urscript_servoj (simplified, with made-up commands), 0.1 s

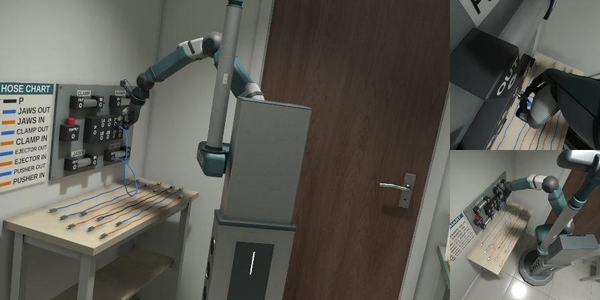R joints -52 36 91 34 95, 418 515 285, -29 61 -74, 71 -39 -59, 1, tips 18 35 106, 19 57 108, 6 46 62. Torso joints 746. Base. Camera -1550 427 602, 97 -19 -18, -17 -97 15
servoj([-0.9125, 0.6222, 1.5910, 0.5991, 1.6593])
rq_move(253)
set_thumb([0.018, 0.035, 0.106])
set_index([0.019, 0.057, 0.108])
set_middle([0.006, 0.046, 0.062])
set_torso([0.746])
set_base([0.000, 0.000, 0.0000])

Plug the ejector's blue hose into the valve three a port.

servoj([-0.9097, 0.6250, 1.5735, 0.6155, 1.6557])
rq_move(255)
set_thumb([0.022, 0.055, 0.094])
set_index([0.023, 0.039, 0.095])
